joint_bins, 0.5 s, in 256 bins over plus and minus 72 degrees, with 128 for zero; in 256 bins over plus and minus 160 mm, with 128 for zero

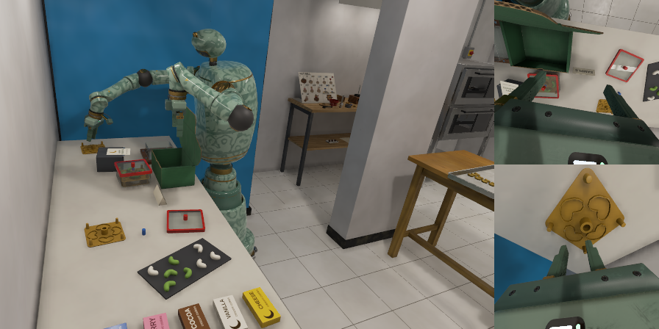R joints 95 15 -109 56 -119 77 -131, 660 -165 52, 24 -11 -97, 41 91 0, 33. L joints 54 87 -18 136 164 -142 106, 304 365 278, 0 0 -100, 0 100 0, 110. Torso joints 297. Base. Camera 506 1650 715, -34 -85 -40, -94 33 10

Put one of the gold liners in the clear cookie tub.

125 122 127 127 125 127 136 77 128 128 128 128 128 128 128 255 128 128 128 128
